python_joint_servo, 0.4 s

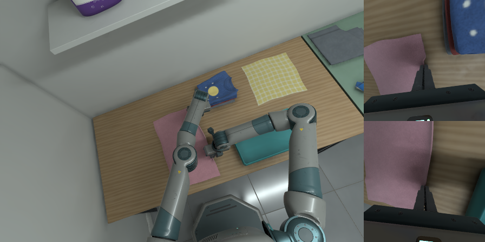R joints 80 35 -105 118 -106 62 -95, 488 -78 23, 0 24 -97, 1 -97 -24, 3. L joints 78 -23 -99 11 80 -85 36, 735 -64 25, 0 23 -97, 0 -97 -23, 3. Torso joints 719. Base. Camera 231 -63 1207, 41 7 -91, -29 -94 -20
right.servo_j([1.405, 0.615, -1.829, 2.064, -1.847, 1.086, -1.655])
right.gripper.move(0.003)
left.servo_j([1.354, -0.410, -1.720, 0.184, 1.401, -1.492, 0.636])
left.gripper.move(0.003)
torso.move(0.719)
base.move(0.000, 0.000, 0.000)

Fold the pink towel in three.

right.servo_j([1.404, 0.619, -1.830, 2.063, -1.846, 1.084, -1.661])
right.gripper.move(0.026)
left.servo_j([1.366, -0.382, -1.783, 0.249, 1.465, -1.490, 0.673])
left.gripper.move(0.026)
